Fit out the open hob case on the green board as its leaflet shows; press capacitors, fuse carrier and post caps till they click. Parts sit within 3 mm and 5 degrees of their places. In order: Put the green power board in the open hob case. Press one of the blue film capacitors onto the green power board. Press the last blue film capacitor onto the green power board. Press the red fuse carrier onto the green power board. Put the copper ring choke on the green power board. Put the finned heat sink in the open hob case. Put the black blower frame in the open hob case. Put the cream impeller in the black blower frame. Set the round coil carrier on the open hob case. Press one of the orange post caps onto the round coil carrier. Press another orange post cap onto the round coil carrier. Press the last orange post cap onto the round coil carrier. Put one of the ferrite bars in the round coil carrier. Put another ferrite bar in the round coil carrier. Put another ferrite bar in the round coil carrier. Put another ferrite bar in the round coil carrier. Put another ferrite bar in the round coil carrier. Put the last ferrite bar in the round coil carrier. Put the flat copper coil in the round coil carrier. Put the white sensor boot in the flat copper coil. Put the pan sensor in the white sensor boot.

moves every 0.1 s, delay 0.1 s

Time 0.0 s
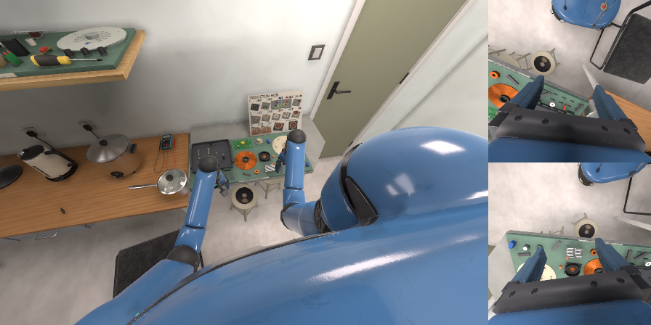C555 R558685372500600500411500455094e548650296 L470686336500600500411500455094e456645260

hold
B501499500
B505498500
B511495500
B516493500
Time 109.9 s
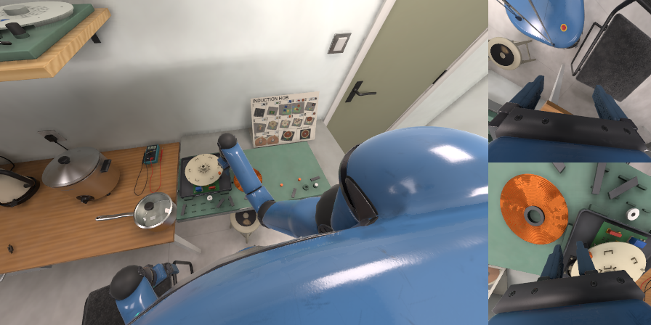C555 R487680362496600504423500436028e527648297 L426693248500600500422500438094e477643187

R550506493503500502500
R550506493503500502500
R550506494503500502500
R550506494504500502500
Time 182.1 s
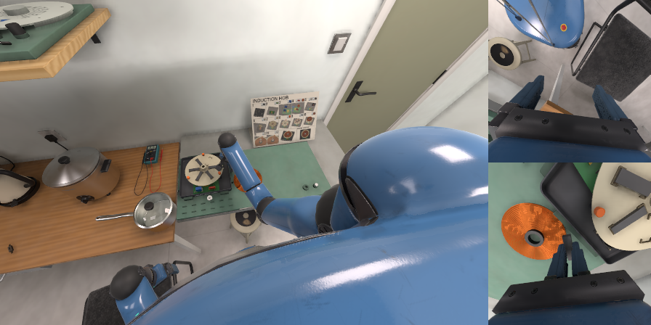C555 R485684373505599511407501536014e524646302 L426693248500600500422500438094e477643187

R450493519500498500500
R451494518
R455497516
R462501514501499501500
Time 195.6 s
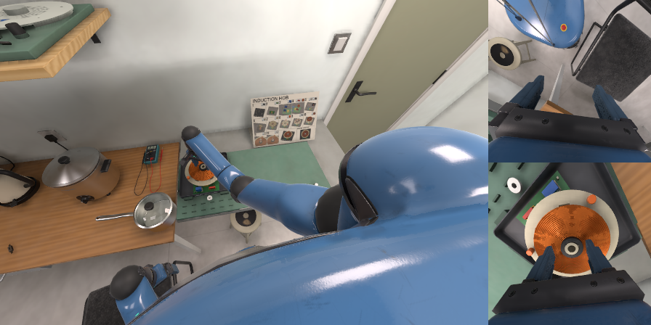C555 R448679370500600500405500531060e503631313 L426693248500600500422500438094e477643187

R511500461500485500500
R512506457500483500500
R512508456500483500500
R512509456500484500500
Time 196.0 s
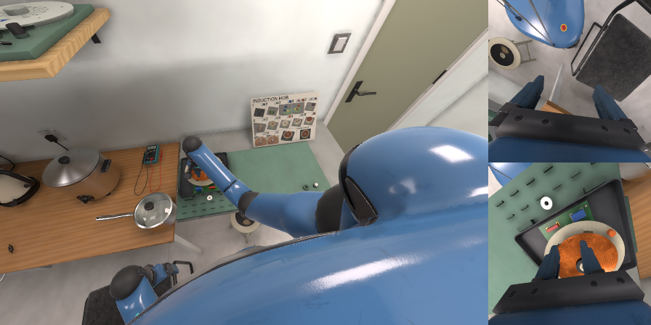C555 R452679353499600500400499509040e509640303 L426693248500600500422500438094e477643188

R511510458500484500500
R510513464500486500500
R508515472499489499500
R505514483499493499500
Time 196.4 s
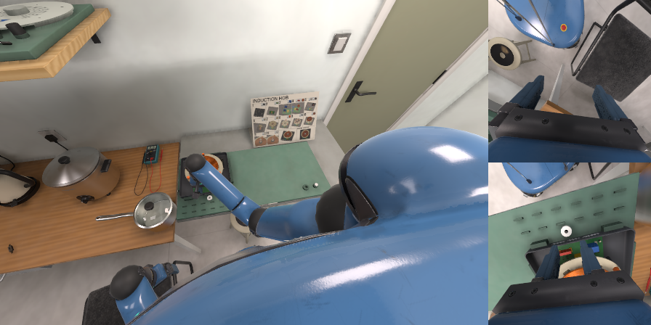C555 R457684336499600501401499486040e518648290 L426693248500600500422500438094e477643188

R502511493
R501507498
R500502500
hold
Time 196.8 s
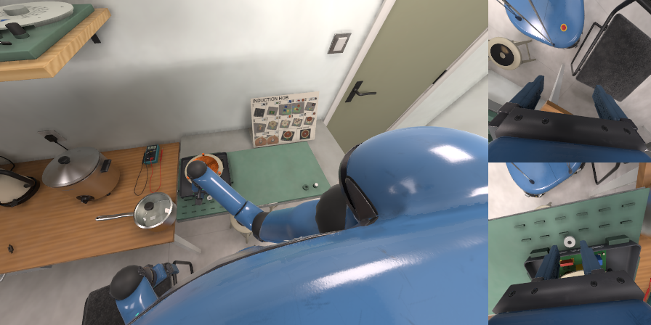C555 R458689333500600500402500482040e521649287 L426693248500600500422500438094e477643187

hold
R500504500
R500510500
R500516501
R500519501
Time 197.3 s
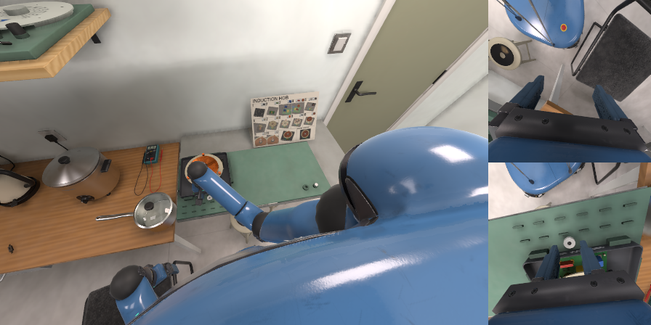C555 R458691333500600500402500482040e521649287 L426693248500600500422500438094e477643188

R500516500
R500511500
hold
R500501500
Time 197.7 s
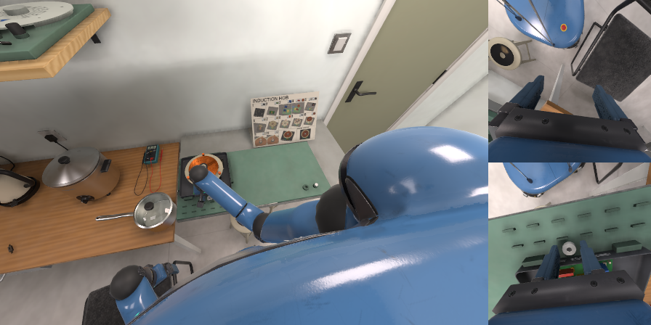C555 R458697333500600500402500482040e522650286 L426693248500600500422500438094e477643187

R500500500500500500460
hold
hold
hold
hold
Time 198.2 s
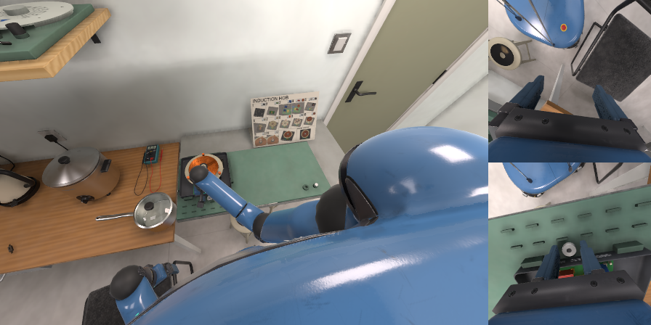C555 R458698333500600500402500482036e522650286 L426693248500600500422500438094e477643188

hold
hold
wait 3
R500494500
R500487500
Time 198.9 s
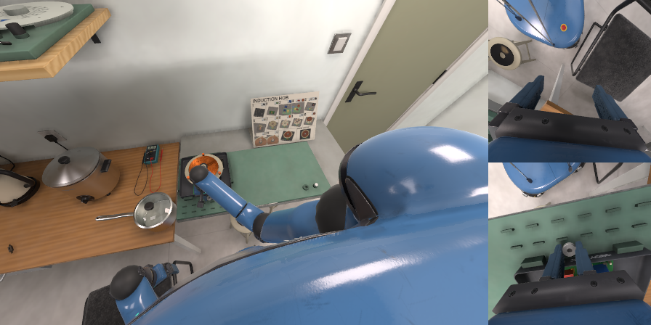C555 R458698333500600500402500482025e522650286 L426693248500600500422500438094e477643188

R499476502
R498467506501500501500
R494464519
R491467533
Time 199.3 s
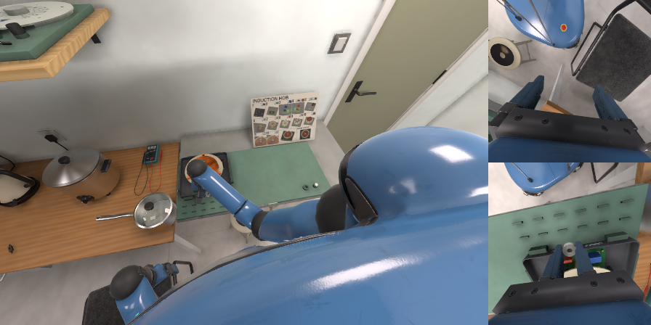C555 R457686336499600501402499482025e520649288 L426693248500600500422500438094e477643188

R488475543
R487482547
R487484549
R487485548500500500500
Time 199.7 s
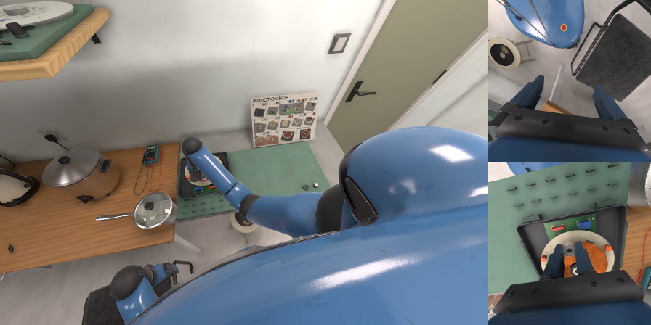C555 R452676354499600501402499482025e510641300 L426693248500600500422500438094e477643187

R489491542
R491499534500500500500
R494507520
R498510507
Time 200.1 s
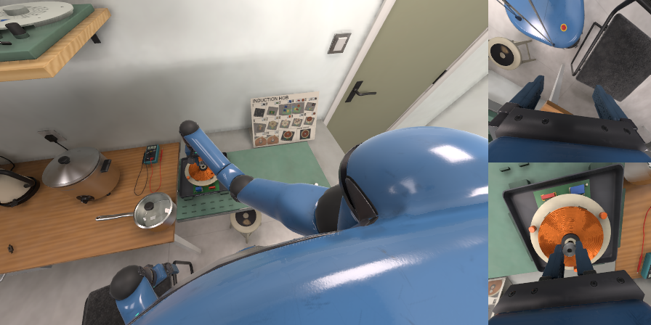C555 R447673371500600499402500482025e502630314 L426693248500600500422500438094e477643187

R500508501
hold
hold
R500500499
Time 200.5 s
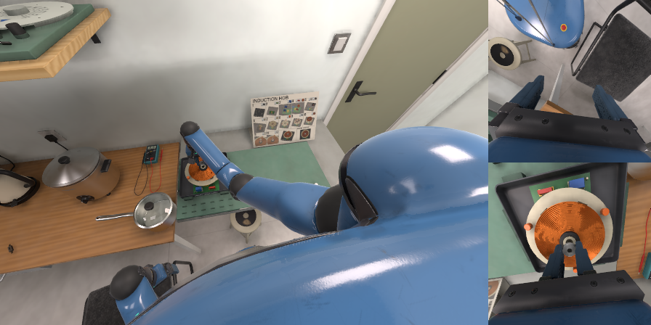C555 R447676372499600500402499482025e502629315 L426693248500600500422500438094e477643188

R500501499
R500504500
R500507500
R500508500
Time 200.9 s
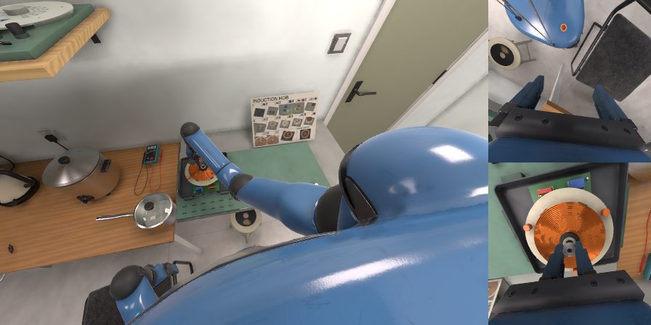C555 R447677372499600500402499482025e502629315 L426693248500600500422500438094e477643187

R500507500
R500506500
R500504500
R500502500
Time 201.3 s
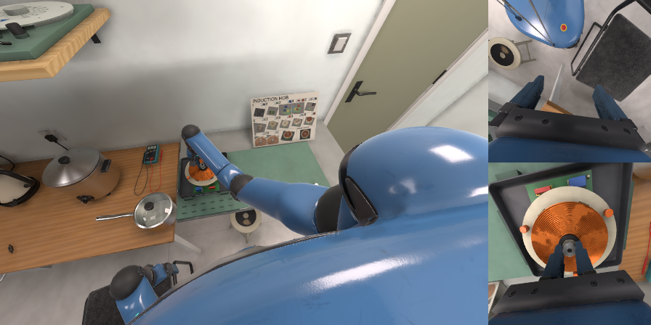C555 R447680372499600500402499482025e502630315 L426693248500600500422500438094e477643188

hold
hold
R501501499
R501503500
R500504500
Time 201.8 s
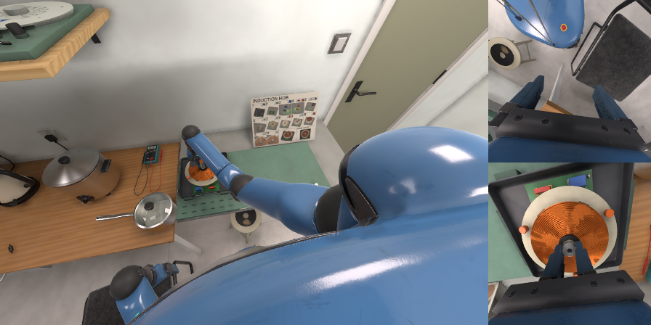C555 R447681372499600500402499482025e503630314 L426693248500600500422500438094e477643188

R500503500500500500515
hold
hold
hold
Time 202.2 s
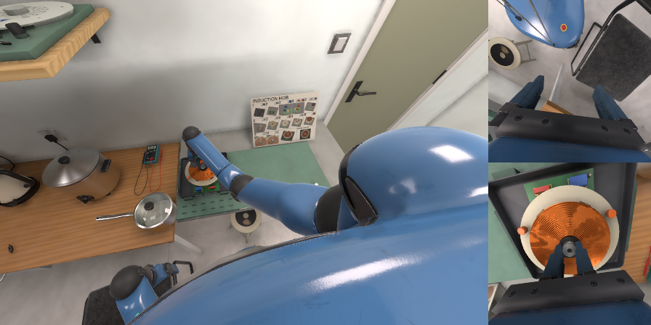C555 R447682372499600500402499482025e503630314 L426693248500600500422500438094e477643187

hold
hold
hold
hold
R500494500
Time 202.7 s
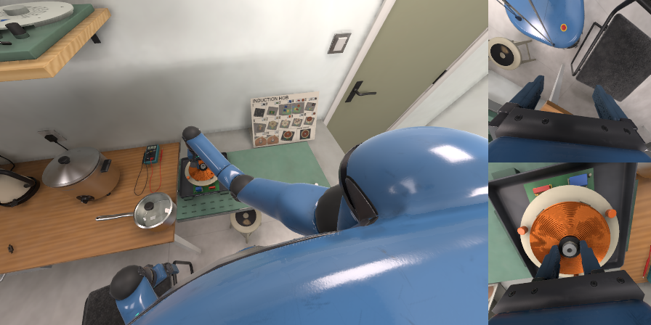C555 R447682372499600500402499482040e503630314 L426693248500600500422500438094e477643188

R502488499
R515484498
R531486496500500499492
R544493494
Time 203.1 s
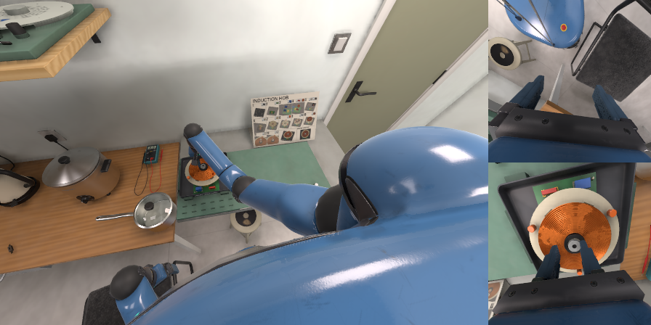C555 R454676371500600500402500482040e507633313 L426693248500600500422500438094e477643188

R552500493
R555504492
R555505492500500500500
R555506493502500501500
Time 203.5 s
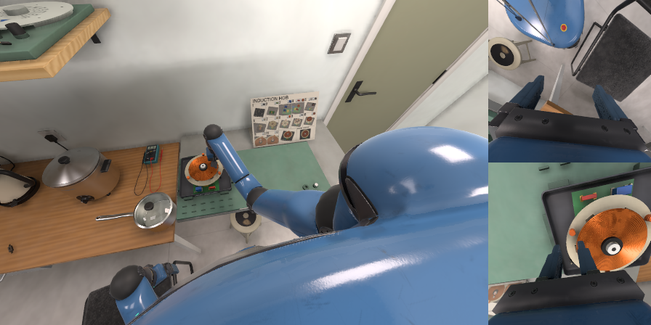C555 R474677369499600501402500482032e517641307 L426693248500600500422500438094e477643188

R554506493503500501500
R554505493503500501500
R555505493502500500500
R555505493502500499500
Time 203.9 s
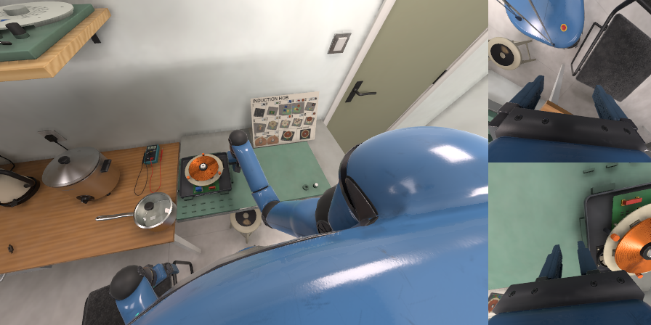C555 R498679366497600505402498482032e531649297 L426693248500600500422500438094e477643188

R554505493
R555506493
R555506492500500498500
R555505492
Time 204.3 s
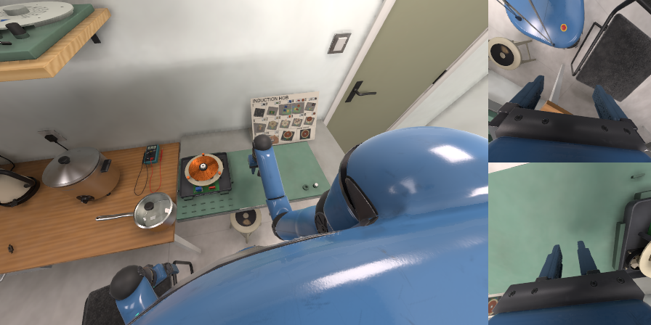C555 R522681363497600506402499482032e540652288 L426693248500600500422500438094e477643188

R555505492499500498500
R555505493
R555505493498500498500
R555505492498500498500
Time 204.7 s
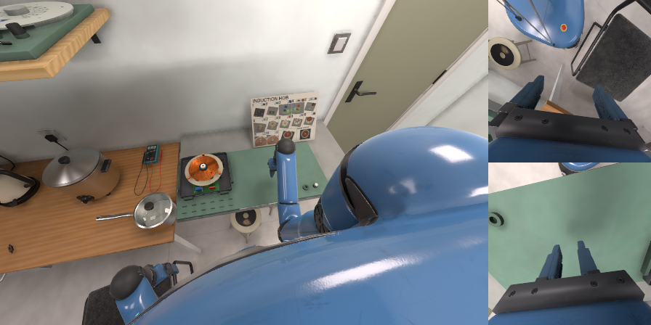C555 R546683360499600506402500482032e545653282 L426693248500600500422500438094e477643188

R555506492498500499500
R555506492498500499500
R555505493497500499500
R554505493
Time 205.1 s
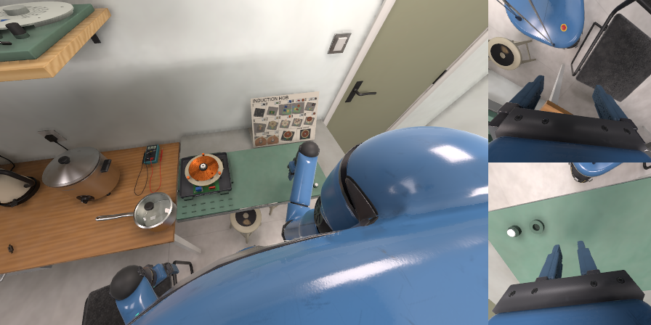C555 R570686356500600502402500482032e548653282 L426693248500600500422500438094e477643188

R554505493498500500500
R550505493
R543503495
R530502496
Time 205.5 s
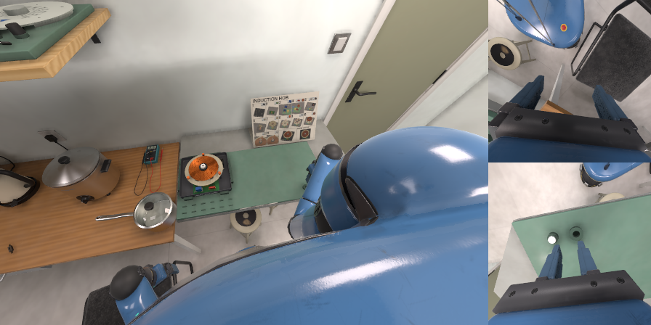C555 R594688353499600500402499482032e555652287 L426693248500600500422500438094e477643188

R519501498
R509501499
R503500500
hold
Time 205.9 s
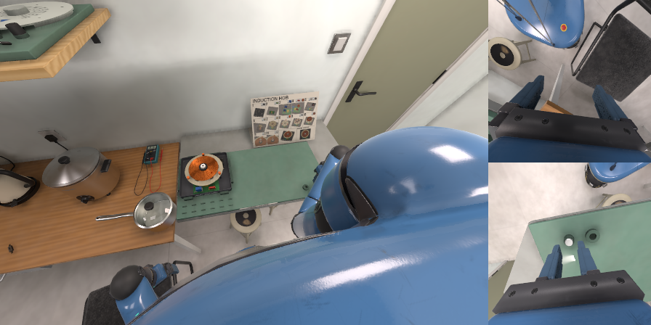C555 R599689352500600500402500482032e557652288 L426693248500600500422500438094e477643188

hold
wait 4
R500504500
R500509500
R500515500
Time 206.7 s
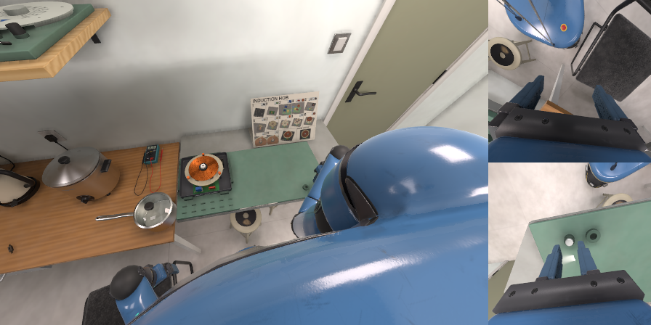C555 R599689352500600500402500482032e557652288 L426693248500600500422500438094e477643188

R500518500
R500515500
R500510500
hold
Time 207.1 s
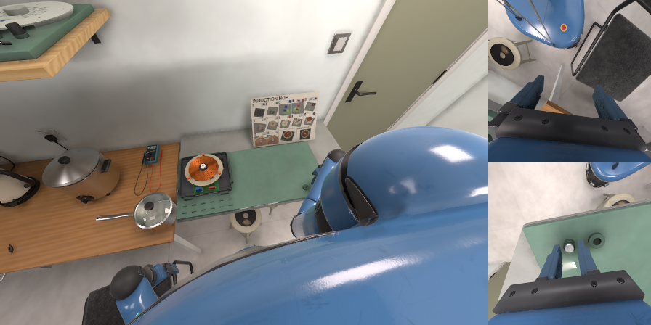C555 R599696352500600500402500482032e556652286 L426693248500600500422500438094e477643188

hold
R500500500500500500468
hold
hold
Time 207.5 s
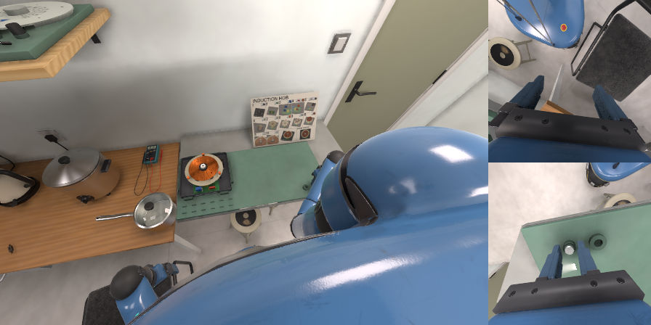C555 R599697352500600500402500482032e556652286 L426693248500600500422500438094e477643188

hold
hold
hold
hold
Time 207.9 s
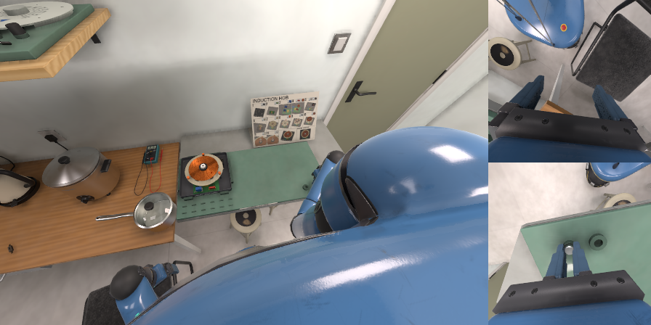C555 R599697352500600500402500482016e556652286 L426693248500600500422500438094e477643188

hold
R500494500
R498488500
R490481501
R479477503500500500500
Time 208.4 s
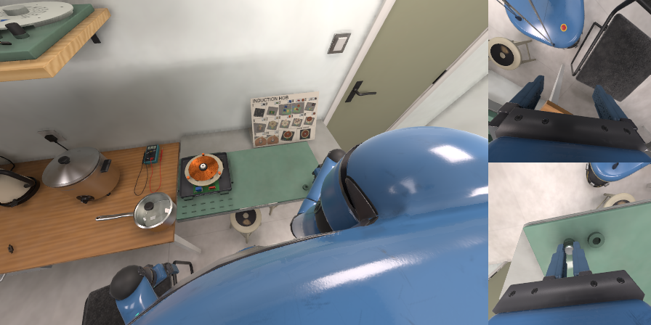C555 R598694352500600500402500482016e556652287 L426693248500600500422500438094e477643187

R465481504
R454488506501500500500
R449492507502500500500
R448494508502500500500
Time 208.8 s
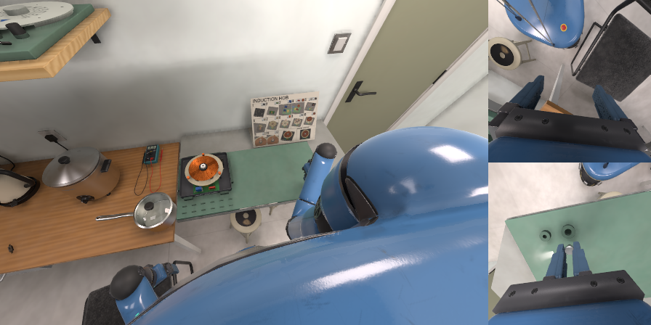C555 R582687355501600501402501482016e552653285 L426693248500600500422500438094e477643187

R448495508502500500500
R448495508503500501500
R448495508503500501500
R448495507502500501500
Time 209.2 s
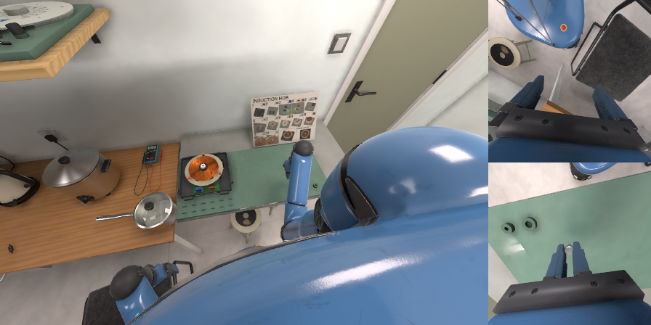C555 R559684358501600505402502482016e547654281 L426693248500600500422500438094e477643187

R448495507502500502500
R448494508
R448494508501500502500
R447495508501500502500
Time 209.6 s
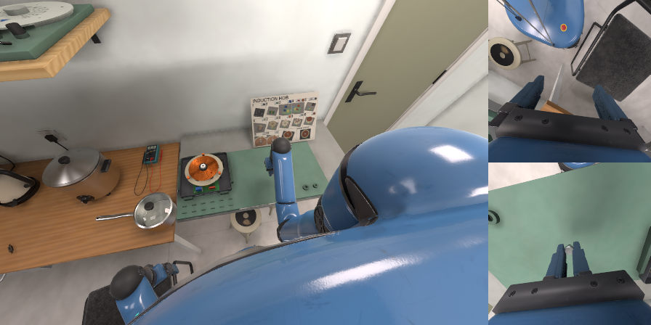C555 R536682361500600507402501482016e544653283 L426693248500600500422500438094e477643188

R447495508501500503500
R447494508
R448494507
R448495507499499502500
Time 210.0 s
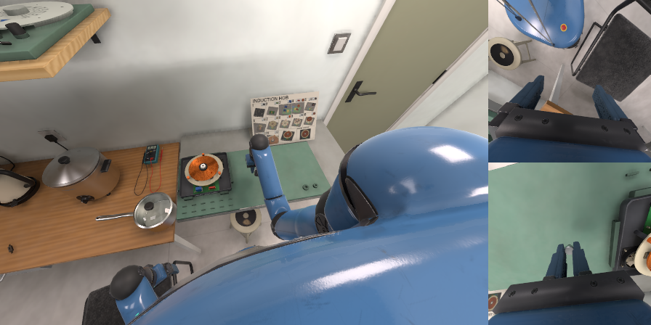C555 R513679364498600508402499482016e539652289 L426693248500600500422500438094e477643188

R448495507498499502500
R448494507498500501500
R448494507498500500500
R448494507497500499500
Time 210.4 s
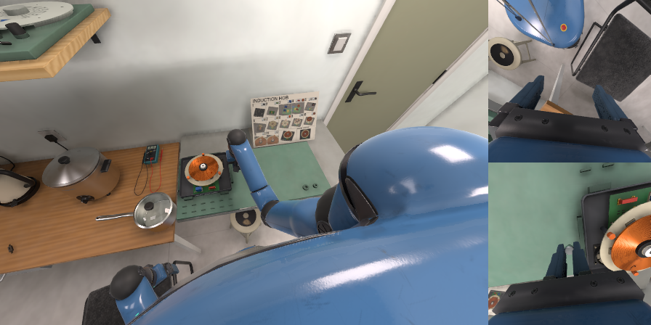C555 R490677367497600506402498482016e530649298 L426693248500600500422500438094e477643187

R448494506496500498500
R448494506496500498500
R449494507
R450494507
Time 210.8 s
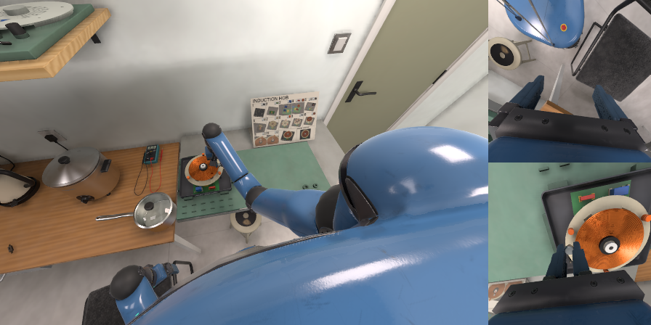C555 R467675370500600500402500482016e516640308 L426693248500600500422500438094e477643187

R454495506500500501500
R461497505
R475501504
R489505502
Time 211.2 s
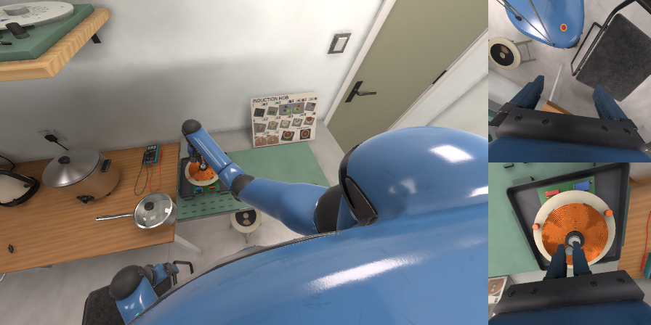C555 R449673372500600499402500482016e503630315 L426693248500600500422500438094e477643187

R497504501
hold
hold
hold
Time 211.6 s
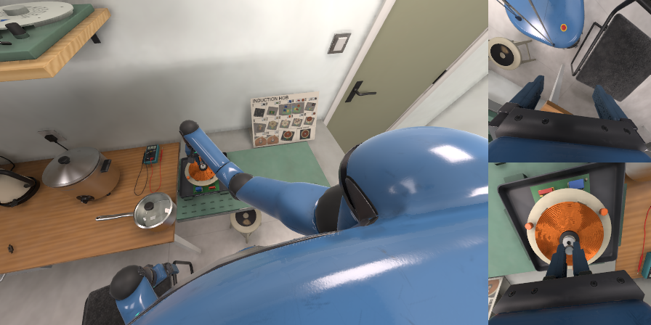C555 R447675372499600500402499482016e502629315 L426693248500600500422500438094e477643187

R500504499
R501507499
R501507499
R501506500
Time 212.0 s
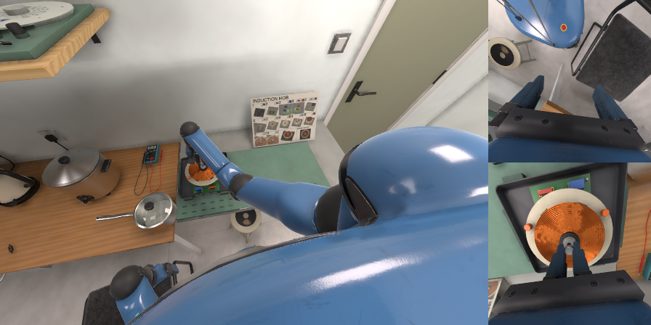C555 R447677372500600500402500482016e502629315 L426693248500600500422500438094e477643188

R500505500
R500503500
R500502500
hold
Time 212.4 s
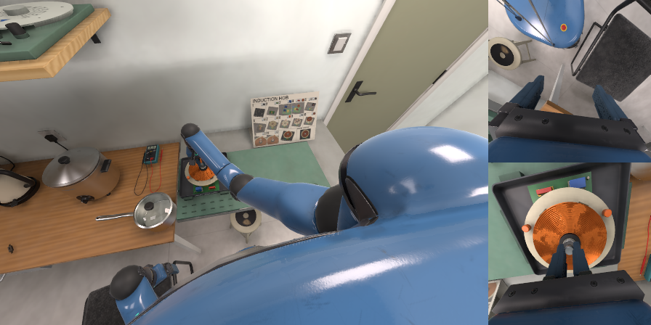C555 R447678372499600500402499482016e502630315 L426693248500600500422500438094e477643188

hold
hold
R500501500
R500504500
R500505500
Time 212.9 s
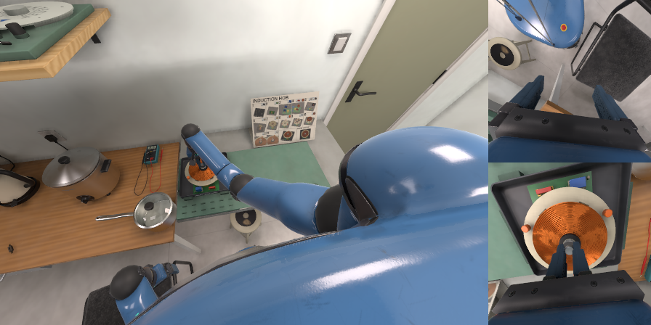C555 R447679372500600500402499482016e502630315 L426693248500600500422500438094e477643188

R500504500500500500516
hold
hold
R500500499
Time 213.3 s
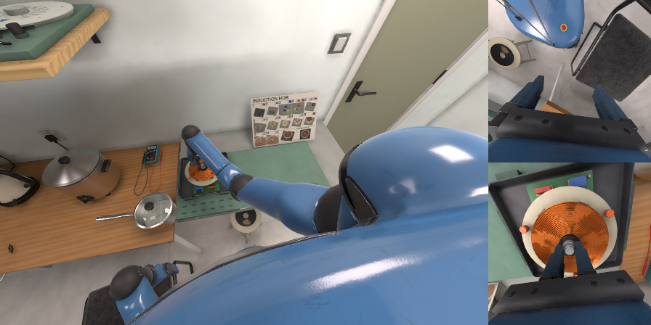C555 R447681372500600500402500482031e502630315 L426693248500600500422500438094e477643188

hold
hold
hold
R500494500
R501487500
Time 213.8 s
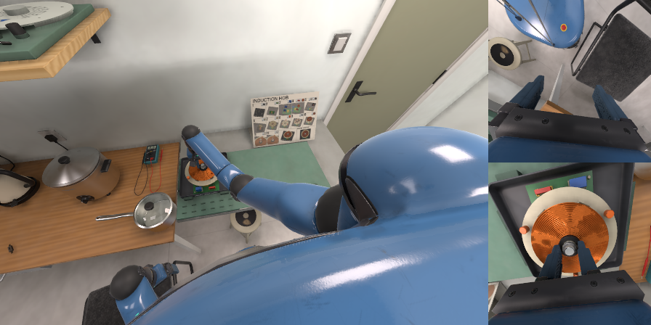C555 R447681372500600500402500482032e502630315 L426693248500600500422500438094e477643188

R504478498
R509474493502500501540
R522477484504500503540
R534484475506500504540
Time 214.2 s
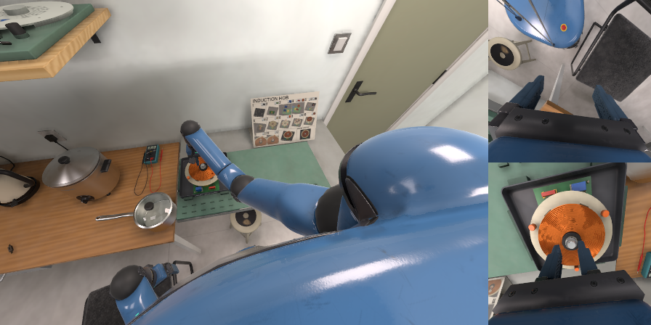C555 R450671370498600502402498482032e506634311 L426693248500600500422500438094e477643187

R541490470508500506540
R542493469509500507540
R542495469508500506534
R542495469507500505500
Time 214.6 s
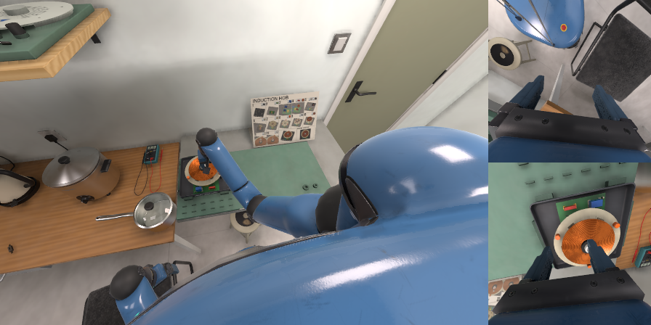C555 R467666357488598515402491481081e523648294 L426693248500600500422500438094e477643188

R543495469506500504500
R542495469506500503500
R539495471505500503500
R534496475504500503500
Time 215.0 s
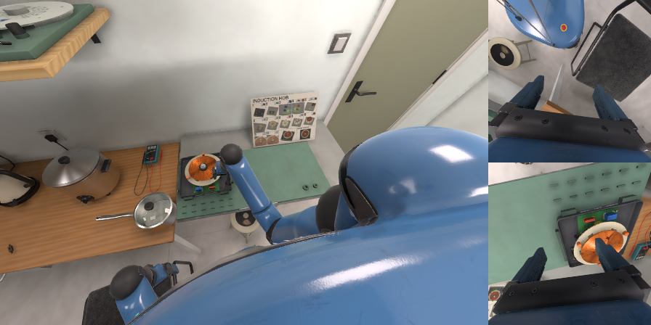C555 R484664346482596523403487480094e536653281 L426693248500600500422500438094e477643188

R524497483503500502500
R513499490502500501500
R506500496
R502500499
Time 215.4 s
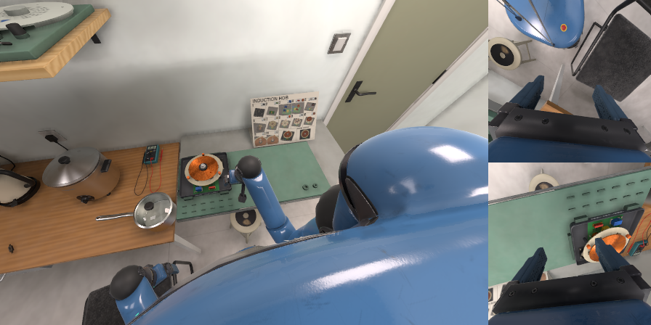C555 R494663338479594528403484479094e545654269 L426693248500600500422500438094e477643188

hold
hold
hold
hold
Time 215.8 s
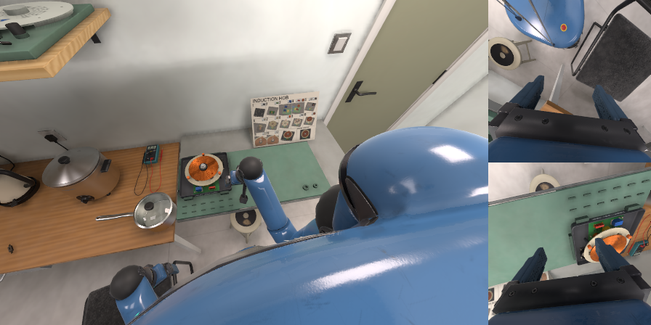C555 R495663337479594528403484479094e546654268 L426693248500600500422500438094e477643187

hold
hold
hold
hold
